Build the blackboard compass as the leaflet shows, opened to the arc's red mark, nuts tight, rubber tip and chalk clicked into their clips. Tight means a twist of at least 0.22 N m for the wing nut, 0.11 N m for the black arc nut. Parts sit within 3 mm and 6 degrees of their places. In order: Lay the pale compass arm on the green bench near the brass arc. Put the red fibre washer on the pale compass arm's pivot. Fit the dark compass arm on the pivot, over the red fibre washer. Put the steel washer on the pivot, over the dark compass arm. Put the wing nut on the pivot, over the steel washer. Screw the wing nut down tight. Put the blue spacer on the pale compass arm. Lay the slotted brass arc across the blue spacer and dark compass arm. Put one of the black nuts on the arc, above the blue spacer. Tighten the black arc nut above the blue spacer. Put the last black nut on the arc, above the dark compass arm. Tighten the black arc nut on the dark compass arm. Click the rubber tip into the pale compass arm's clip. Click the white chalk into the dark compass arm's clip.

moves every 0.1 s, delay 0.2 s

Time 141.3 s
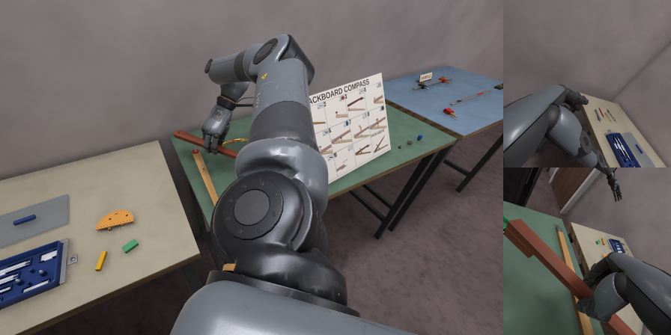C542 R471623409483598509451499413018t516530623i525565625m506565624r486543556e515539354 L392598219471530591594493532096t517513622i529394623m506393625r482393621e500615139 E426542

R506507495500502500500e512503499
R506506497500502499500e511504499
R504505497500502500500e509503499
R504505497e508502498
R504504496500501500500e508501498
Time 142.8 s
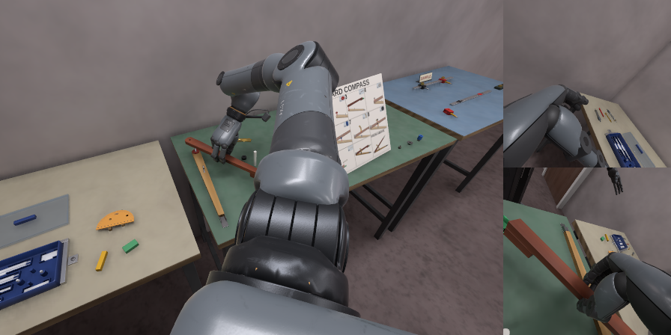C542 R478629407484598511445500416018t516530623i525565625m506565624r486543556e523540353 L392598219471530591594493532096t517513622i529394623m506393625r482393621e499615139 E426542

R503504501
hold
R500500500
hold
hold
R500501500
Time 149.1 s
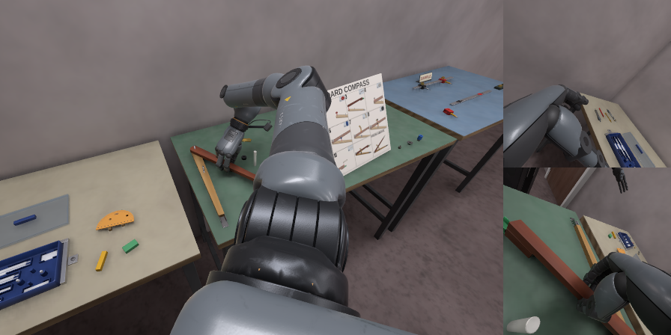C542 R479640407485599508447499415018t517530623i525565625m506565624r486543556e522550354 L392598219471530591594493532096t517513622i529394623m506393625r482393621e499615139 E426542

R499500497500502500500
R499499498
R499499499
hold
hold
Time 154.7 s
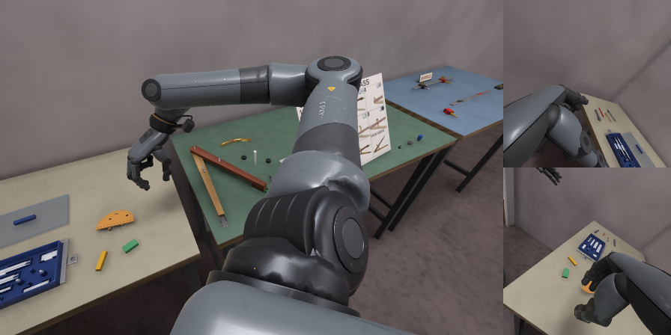C542 R432608353507599485412499453034t516521624i526572625m506572625r487540567e532542351 L392598219471530591594493532096t517513622i529394623m506393625r482393621e499616139 E426542

R461482456491512498500
R461482457491512498500
R462482456491512498500
R461482456491512499500e468474490
R461482456492512499500
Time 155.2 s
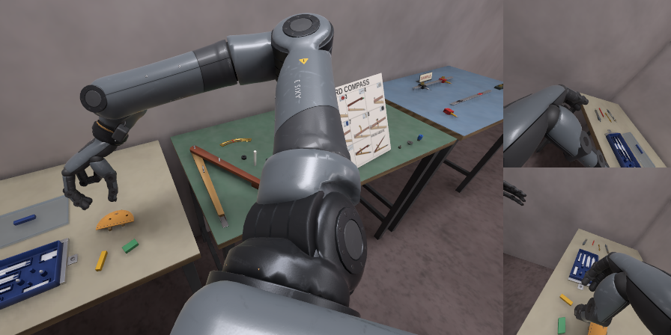C542 R412598329507595468404499474034t516521624i526572625m506572625r487540567e515526349 L392598219471530591594493533096t517513622i529394623m506393625r482393621e499616139 E426542

R462483456491512499500
R463482459491512499500e468481485
R467485464492511499500e472488487
R473488470494508499500e478493489
R481491479496506499500e484496492
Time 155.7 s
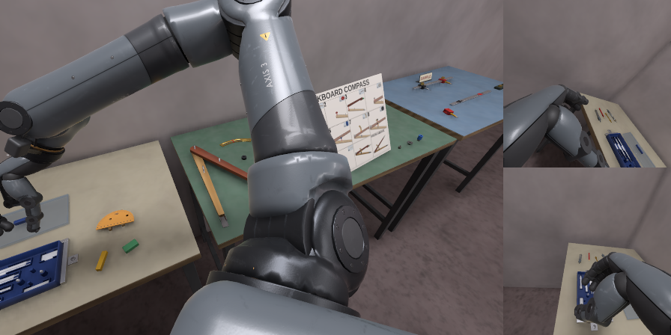C542 R392589306502589454400499495034t516521624i526572625m506572625r487540567e498515341 L392598219471530591594493533096t517513622i529394623m506393625r482393621e500615139 E426542

R489495488497504500500e491498496
R495498495e497499499
hold
hold
hold
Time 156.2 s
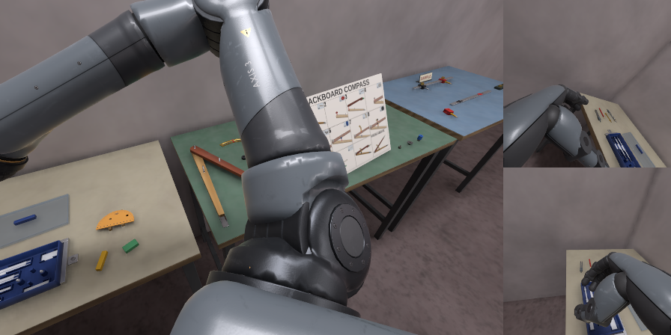C542 R386587300500587450400500501034t516521624i526572625m506572625r487540567e493514339 L392598219471530591594493532096t517513622i529394623m506393625r482393621e499616139 E426542

B500500499
B500500496
B500500492
B500500487
B500500482
B500500477
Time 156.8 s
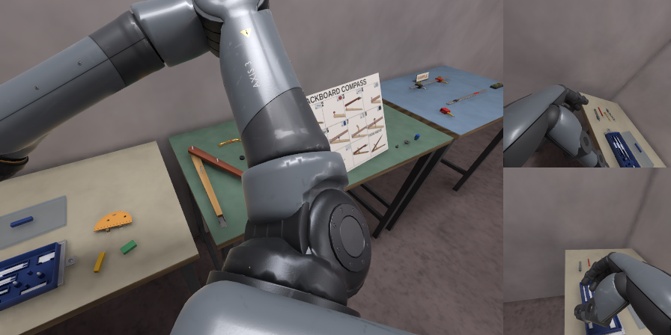C542 R386587300499587450400500501034t516521624i526572625m506572625r487540567e493514339 L392598219471530591594493532096t517513622i529394623m506393625r482393621e500615139 E426542

R501499501 B500500473
B500500469
L500500501 B500500465
B500500461
B500500457
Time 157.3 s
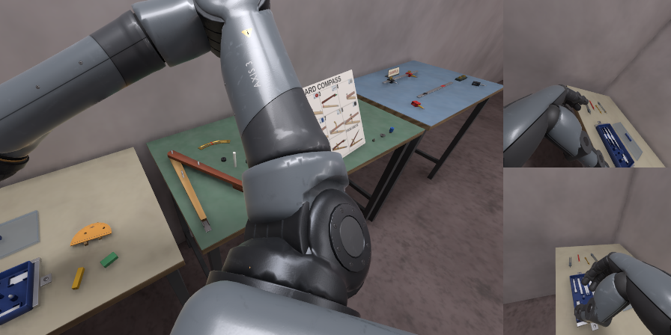C542 R386587300499587450400500501034t516521624i526572625m506572625r487540567e493514339 L392598219471530591594493532096t517513622i529394623m506393625r482393621e499616139 E426542

B500500453
B500500449
R501500501 B500500445
B500500442
B500500439
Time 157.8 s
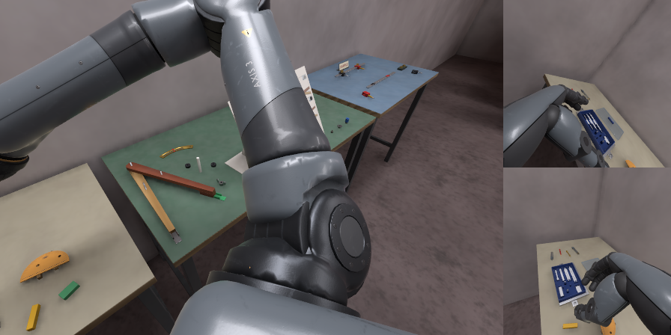C542 R386587300499587450400500501034t516521624i526572625m506572625r487540567e491514339 L392598219471530591594493532096t517513622i529394623m506393625r482393621e501616139 E426542

R500500500 B500500435
B500500432
B500500429
R500500500500501500500 B500500426
L500499501 B500500423
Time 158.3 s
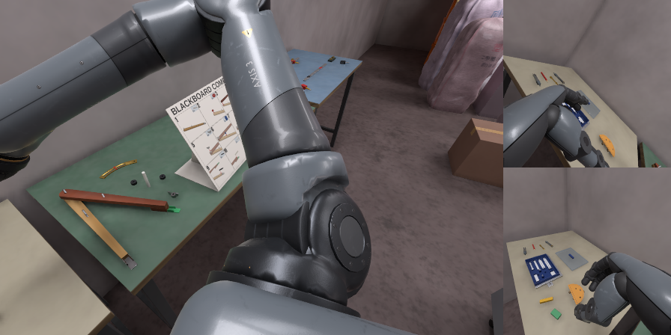C542 R386587300500587450400500501034t516521624i526572625m506572625r487540567e494514339 L392598219471530591594493532096t517513622i529394623m506393625r482393621e499616139 E426542

R501500500 B500500421
B500500419
L501500500 B500500417
B500500416
B500500415
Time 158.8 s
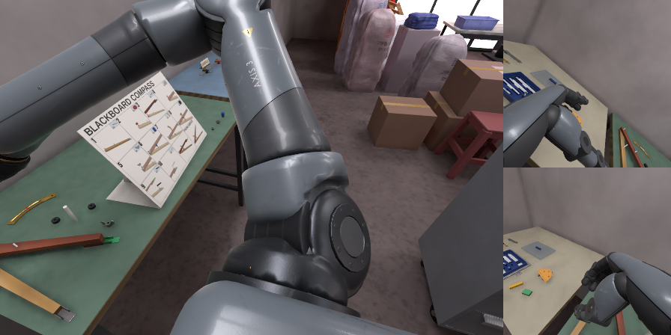C542 R386587300499586450400500502034t516521624i526572625m506572625r487540567e494514339 L392598220471530591594493532096t517513622i529394623m506393625r482393621e499616139 E426542

B500500413
B500500412
B500500412
B500500412
B500500411
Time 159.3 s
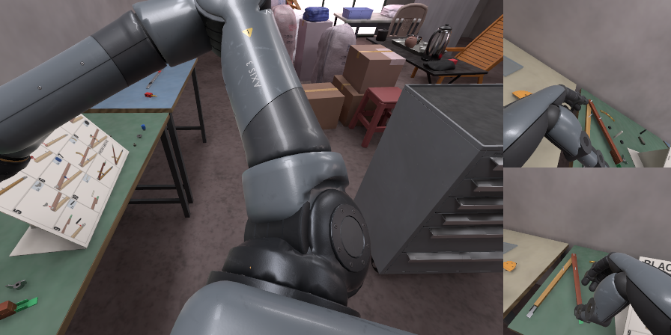C542 R386587300499586450400500502034t516521624i526572625m506572625r487540567e494514339 L392598220471530591594493532096t517513622i529394623m506393625r482393621e499616139 E426542

B500500411
B500500412
B500500412
B500500413
B500500414
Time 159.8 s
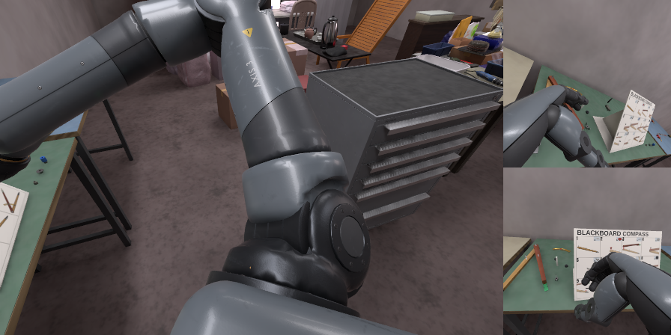C542 R386587300499586450400500502034t516521624i526572625m506572625r487540567e490514339 L392598220471530591594493532096t517513622i529394623m506393625r482393621e502616139 E426542

B500500416
B500500417
B500500419
B500500422
B500500424
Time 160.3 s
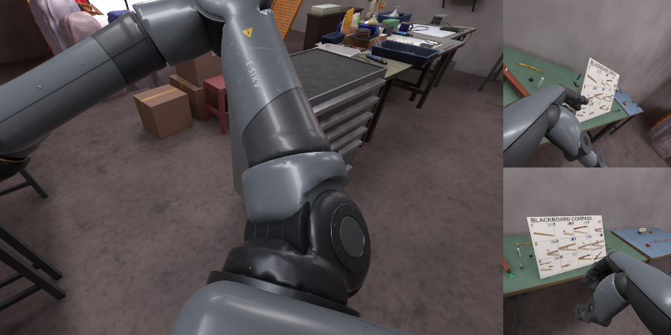C542 R386587300499586450400500502034t516521624i526572625m506572625r487540567e494514339 L392598220471530591594493532096t517513622i529394623m506393625r482393621e499616139 E426542

B500500427
B500500429
B500500432
B500500435
B500500439
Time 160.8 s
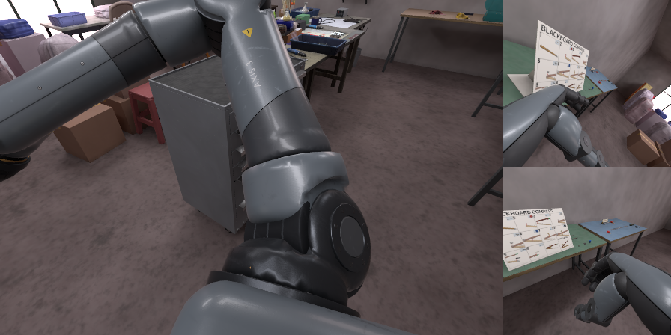C542 R386587300499586450400500502034t516521624i526572625m506572625r487540567e491514339 L392598220471530591594493532096t517513622i529394623m506393625r482393621e501616139 E426542

L500500499 B500500442
B500500446
B500500450
B500500454
R499499499 B500500457
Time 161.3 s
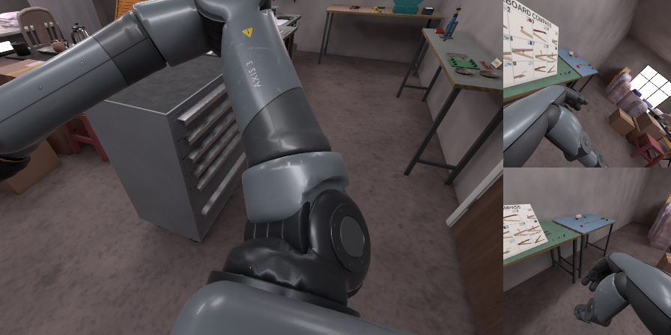C542 R386587300499586450400500502034t516521624i526572625m506572625r487540567e494514339 L392598219471530591594493532096t517513622i529394623m506393625r482393621e499616139 E426542

B500500461
B500500466
B500500470
L500500499 B500500475
B500500479
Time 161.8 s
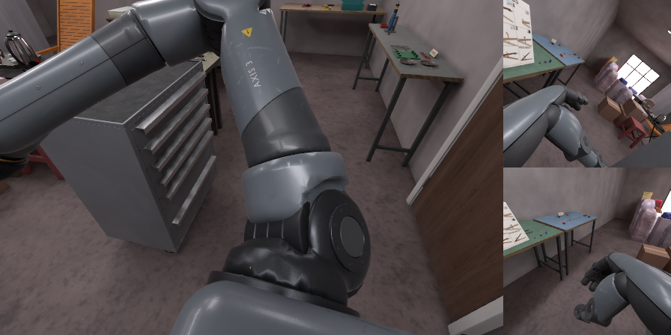C542 R386587300499586450400500502034t516521624i526572625m506572625r487540567e493514339 L392598219471530591594493532096t517513622i529394623m506393625r482393621e499616139 E426542

R500500499 B500500483
R500500499500499500500 L500500499 B500500488
R500500499 B500500493
hold
B505500504
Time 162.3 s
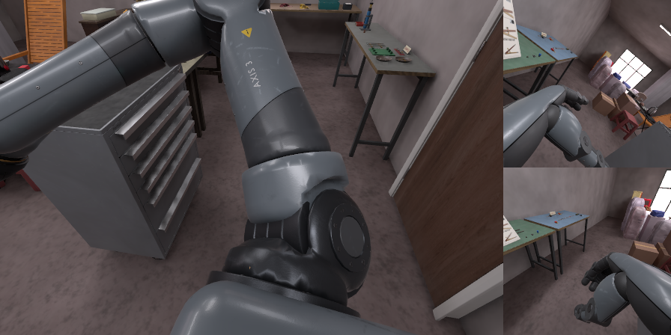C542 R386587300499586450400500501034t516521624i526572625m506572625r487540567e493514339 L392598219471530591594493532096t517513622i529394623m506393625r482393621e499615139 E426542

B514500514
B525500526
R495503500 L496502500 B535501536
B544502545
R497501499 B551502552
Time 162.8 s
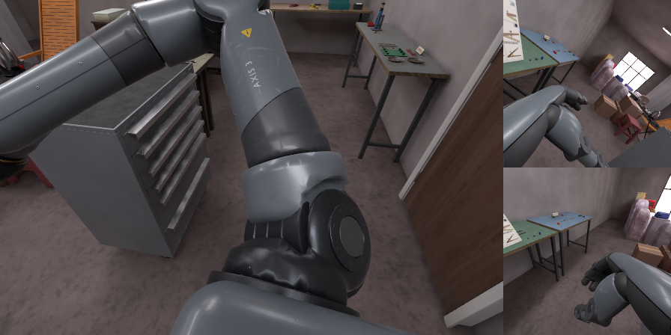C542 R386586300499586450400499501034t516521624i526572625m506572625r487540567e492514339 L392598219471530591594493533096t517513622i529394623m506393625r482393621e499615139 E425542

B557503556
R499500499 B562503560
B566504564
R498501499 L499501499 B568504566
B569504567
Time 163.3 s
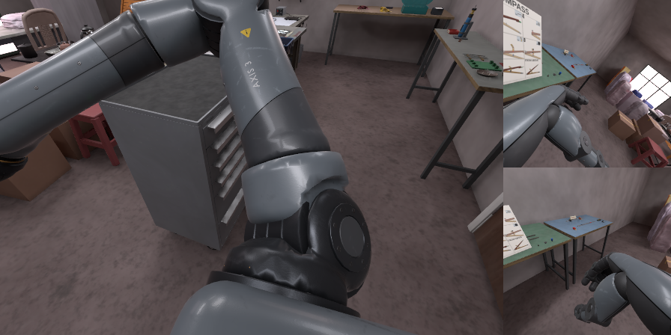C542 R386587299499586450400500501034t516521624i526572625m506572625r487540567e492514339 L392598219471530591594493532096t517513622i529394623m506393625r482393621e499615138 E426542

B567504564
B564504562
L501499499 B559504558
B553503551
B546502543
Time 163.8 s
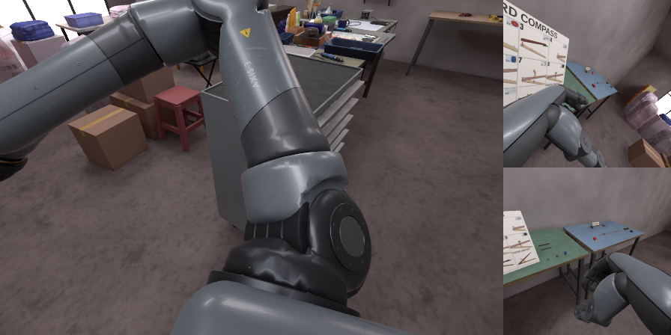C542 R386587299500586450400500501034t516521624i526572625m506572625r487540567e493514339 L392598219471530591594493532096t517513622i529394623m506393625r482393621e500615138 E426542

L502499500 B538502535
R503498500 B529501527
R503498500 B519501517
R503498501 L502499500 B509501507
hold
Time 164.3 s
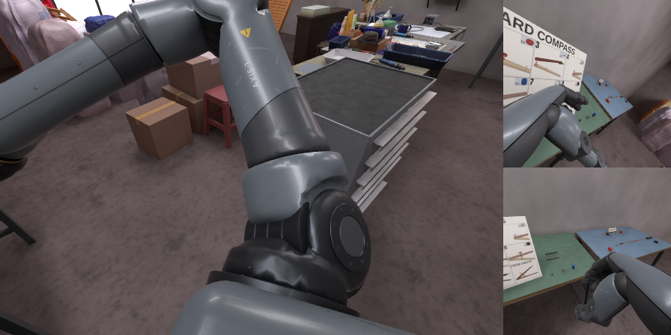C542 R386587299500587450400500501034t516521624i526572625m506572625r487540567e494514339 L393598219471530591594492532096t517513622i529394623m506393625r482393621e500615139 E426542

hold
L502499500
hold
R499501500
hold
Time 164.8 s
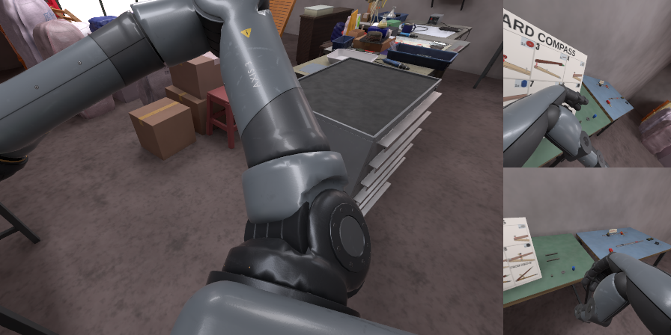C542 R386586300499586450400500501034t516521624i526572625m506572625r487540567e493514339 L392598219471530591594493532096t517513622i529394623m506393625r482393621e499615139 E426542

hold
B500500500 E501500
E508501
E525502
E548503
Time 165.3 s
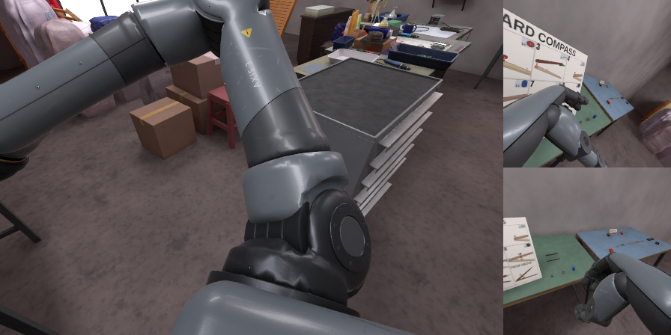C542 R386587300499586450400500501034t516521624i526572625m506572625r487540567e493514339 L392598219471530591594493532096t517513622i529394623m506393625r482393621e499615139 E426542

E574504
E600506
E623507
E642508
E658509
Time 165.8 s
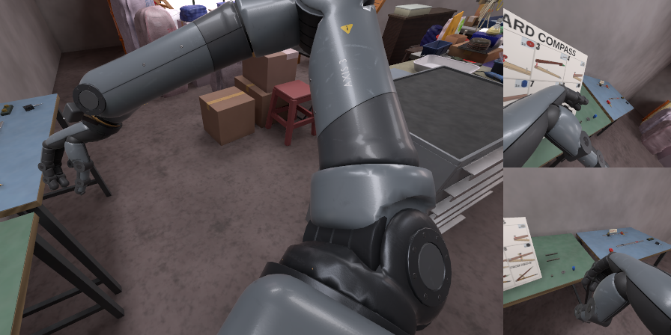C544 R424586339479586454409500541034t516521624i526572625m506572625r487540567e538514332 L398597263510530595599493492096t517513622i529394623m506393625r482393621e463615146 E449543

E670510
E677510
E679510
E676510
E669510
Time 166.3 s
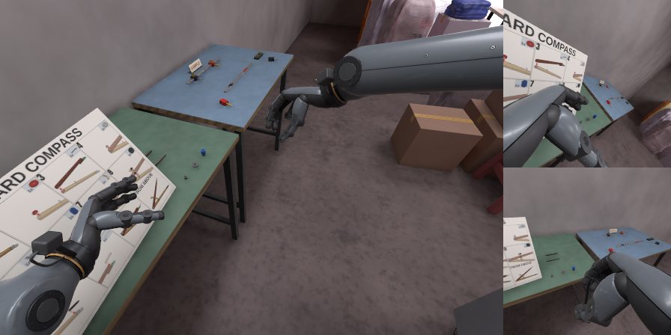C547 R540585356451586488476500597034t516521624i526572625m506572625r487540567e605513261 L463596330581530550555493417096t517513622i529394623m506393625r482393621e412614206 E501546

E657509
E640508
E620507
E597506
E571504
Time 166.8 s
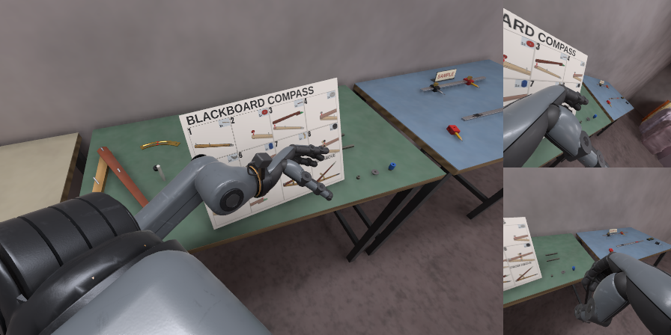C549 R620584284458586528556500583034t516521624i526572625m506572625r487540567e594512173 L549595323592530474475493403096t517513622i529394623m506393625r482393621e423613278 E549549

E543503
hold
hold
hold
hold
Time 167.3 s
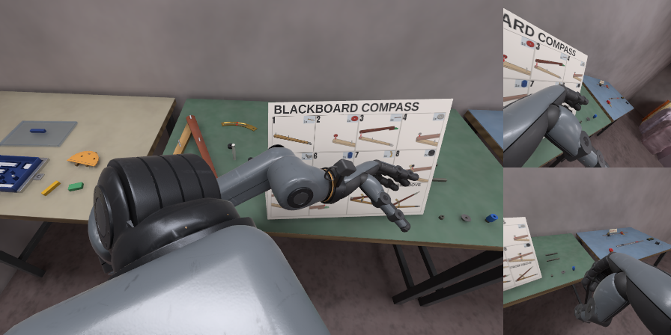C550 R630584252467586538575500566034t516521624i526572625m506572625r487540567e577511151 L571595308583530452452493413096t517513622i529394623m506393625r482393621e437612295 E563550

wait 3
Lm500504500
Lm500524498r501516502
Lm500550481r504543493
Li500501500m500555457r505561466
Lm500534458r503547449
Lm500512474
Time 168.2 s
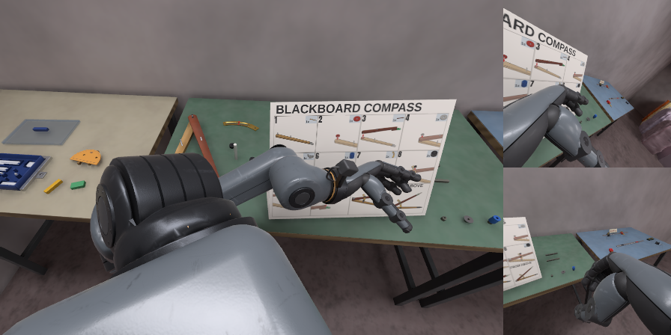C550 R630584252467586538575500566034t516521624i526572625m506572625r487540567e576511151 L571595308582530452452493413082t517513622i529394624m506433614r485426619e438612295 E564550

Lm500503492
Lm500501495r500501493
Lr500500495
hold
hold
